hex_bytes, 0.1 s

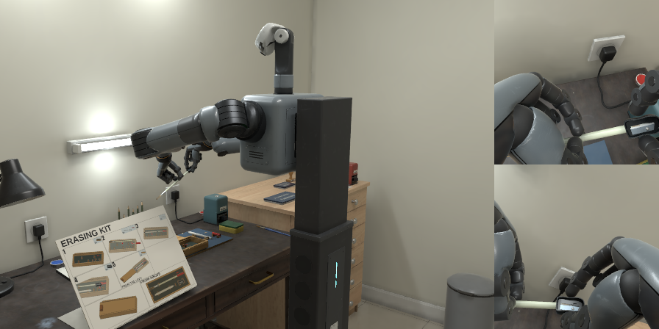R -240 402 2047, -22 97 13, -55 -24 80, 7, tips 16 30 123, 25 62 125, 6 45 63, -14 43 56. L -285 451 2006, 63 74 22, 71 -43 -56, 0, tips 17 -37 108, 24 -51 110, 6 -45 63, -14 -43 56. Base. Camera 696, 0 19 98, 100 0 0

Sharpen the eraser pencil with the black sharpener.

800800800800800800C158007DB80080282A8008007FE81E8007F7818800800800800800800FFF800800800800800800800800800800800800800800800
